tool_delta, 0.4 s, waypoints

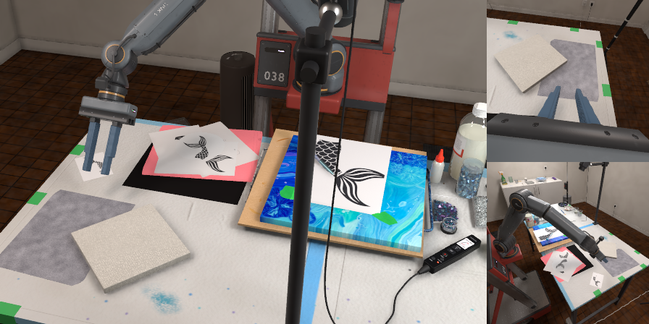R -350 850 1165, -19 77 -61, -95 1 31, 38. Camera 935, 0 58 81, 100 -1 0

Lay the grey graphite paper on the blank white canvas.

R498501506500500500497
